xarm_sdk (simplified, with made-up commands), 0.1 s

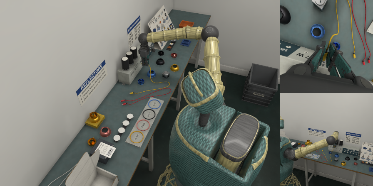R 751 -458 165, -5 1 -100, -29 96 3, 11. Base. Camera -127 686 1322, 44 -53 -72, -79 -61 -5
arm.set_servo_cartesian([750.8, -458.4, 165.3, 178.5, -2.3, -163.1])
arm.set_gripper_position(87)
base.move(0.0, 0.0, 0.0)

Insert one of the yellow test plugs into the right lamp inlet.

arm.set_servo_cartesian([764.1, -506.4, 130.1, 179.5, -1.2, -166.0])
arm.set_gripper_position(0)
